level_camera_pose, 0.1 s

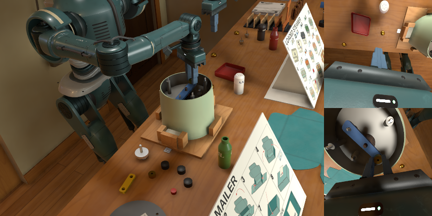R 52 591 956, 0 100 0, -51 0 86, 22. L 162 504 1183, 0 100 1, -63 0 -77, 0. Base. Camera 761, -6 60 80, 100 10 0
R513648489500600500449500586022 L541626546500600501437500423000 B500500500

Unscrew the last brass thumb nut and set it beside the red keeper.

R513647489500600500449500586000 L541626546500600501437500423038
